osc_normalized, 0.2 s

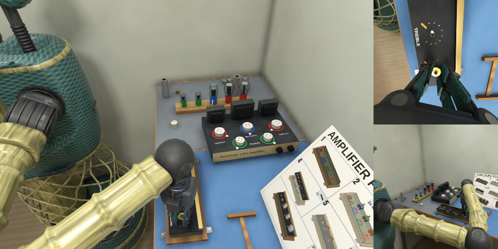R 518 -522 64, 0 0 -100, 92 -38 0, 18. Base. Camera 526 -875 685, 5 76 -64, 99 -11 -5

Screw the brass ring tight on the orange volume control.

[-0.001, 0.001, -0.003, -0.007, 0.010, -0.002, 0.42, 0.000, 0.000, 0.000]
